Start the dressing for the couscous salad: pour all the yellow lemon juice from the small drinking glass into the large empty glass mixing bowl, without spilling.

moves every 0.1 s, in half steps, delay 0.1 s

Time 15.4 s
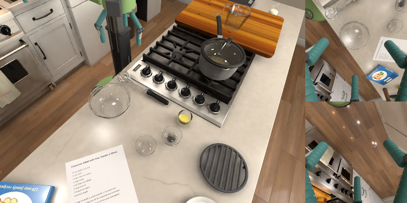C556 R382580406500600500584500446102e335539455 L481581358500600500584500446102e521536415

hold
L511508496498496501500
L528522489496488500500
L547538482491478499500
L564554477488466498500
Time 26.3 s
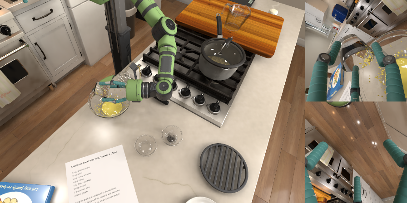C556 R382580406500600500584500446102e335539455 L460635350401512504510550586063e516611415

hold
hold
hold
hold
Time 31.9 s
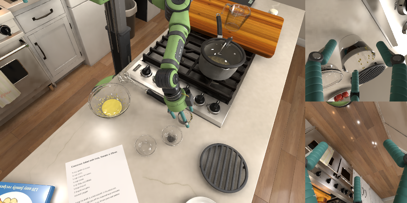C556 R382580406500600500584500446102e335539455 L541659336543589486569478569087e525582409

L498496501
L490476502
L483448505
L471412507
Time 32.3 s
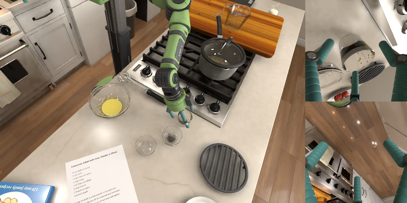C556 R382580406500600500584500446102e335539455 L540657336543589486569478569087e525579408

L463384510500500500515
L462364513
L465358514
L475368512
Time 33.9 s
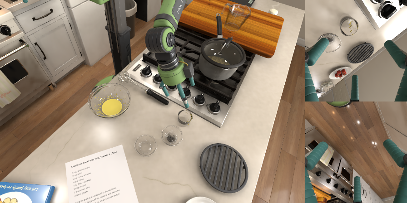C556 R382580406500600500584500446102e335539455 L532624339543589486569477569102e523547410

hold
hold
hold
hold
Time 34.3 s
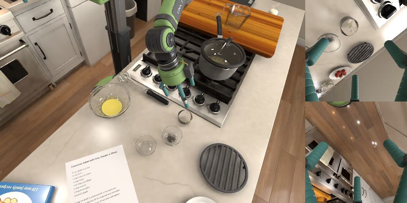C556 R382580406500600500584500446102e335539455 L532624339543589486569477569102e523547410

hold
hold
hold
hold
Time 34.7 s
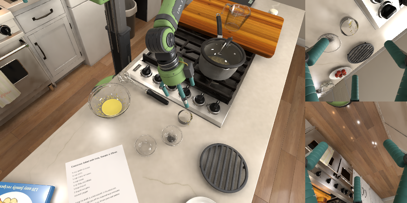C556 R382580406500600500584500446102e335539455 L532624339543589486569477569102e523547410

done
